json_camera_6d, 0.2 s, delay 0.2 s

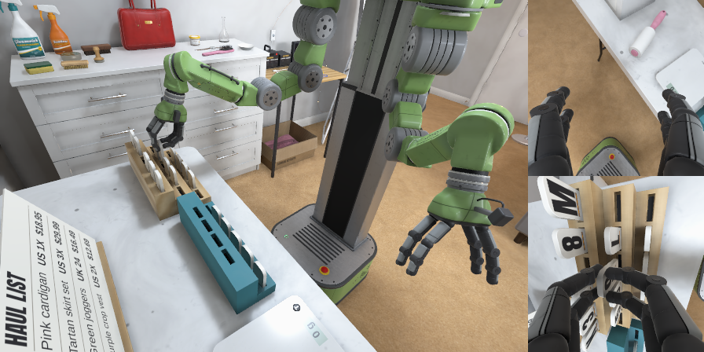R -323 -100 911, -32 85 41, 76 -2 64, 3, tips 18 -25 147, 18 -6 134, -18 -7 133, -18 -27 148. L 334 169 513, -13 98 15, -99 -13 -5, 126, tips 18 74 147, 18 -74 147, -18 -74 147, -18 74 147. Base. Camera 611, 6 -80 -60
{"right": {"position": [-0.323, -0.100, 0.911], "rotation": [-0.559, -0.520, 0.646, 0.764, -0.020, 0.645], "gripper": 0.003, "thumb": [0.018, -0.025, 0.147], "index": [0.018, -0.006, 0.134], "middle": [-0.018, -0.007, 0.133], "ring": [-0.018, -0.027, 0.148]}, "left": {"position": [0.334, 0.169, 0.513], "rotation": [0.030, 0.153, -0.988, -0.991, -0.125, -0.050], "gripper": 0.126, "thumb": [0.018, 0.074, 0.147], "index": [0.018, -0.074, 0.147], "middle": [-0.018, -0.074, 0.147], "ring": [-0.018, 0.074, 0.147]}, "base": [0.000, 0.000, 0.000]}

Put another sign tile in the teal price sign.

{"right": {"position": [-0.296, -0.121, 0.864], "rotation": [-0.559, -0.516, 0.650, 0.764, -0.014, 0.646], "gripper": 0.000, "thumb": [0.018, -0.018, 0.145], "index": [0.018, -0.009, 0.132], "middle": [-0.018, -0.010, 0.131], "ring": [-0.018, -0.024, 0.146]}, "left": {"position": [0.335, 0.169, 0.513], "rotation": [0.031, 0.153, -0.988, -0.991, -0.125, -0.050], "gripper": 0.126, "thumb": [0.018, 0.074, 0.147], "index": [0.018, -0.074, 0.147], "middle": [-0.018, -0.074, 0.147], "ring": [-0.018, 0.074, 0.147]}, "base": [0.000, 0.000, 0.000]}
